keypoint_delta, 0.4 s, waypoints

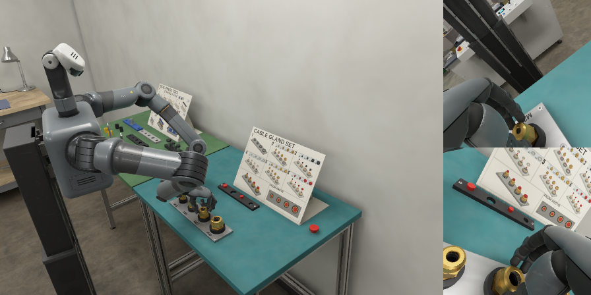R -158 896 1220, 0 100 -1, 94 0 34, 37, tips 17 19 124, 26 72 125, 6 73 125, -13 42 57. L -260 896 1357, -1 100 0, 80 0 60, 24, tips 16 -25 124, 25 -66 125, 6 -65 124, -13 -42 57. Base. Camera 959, -4 45 89, 100 9 0

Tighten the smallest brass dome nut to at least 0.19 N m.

R499499500529500464469500539t500499500i500502500m500502500r500499505 L498500501471500522532500477t500502500i500496500m500497500r500501505
